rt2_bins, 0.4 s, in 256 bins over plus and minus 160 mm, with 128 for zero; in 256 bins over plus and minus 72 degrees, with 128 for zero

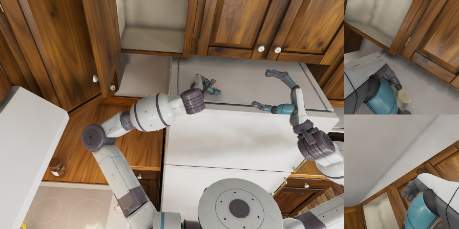R 427 -124 870, 50 86 -6, 67 -34 66, 100, tips 22 -2 153, 30 119 154, 6 118 154. L 637 5 693, 45 -74 -50, -86 -52 0, 35, tips 21 -20 153, 21 -96 155, 9 -55 87. Camera -206 219 1387, 68 -3 -73, 3 -100 7

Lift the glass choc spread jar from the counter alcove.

0 128 128 128 128 128 128 39 128 128 128 128 128 128 128 128 128 127 129 130 128 128 128 177 128 128 128 128 128 128 128 129 130
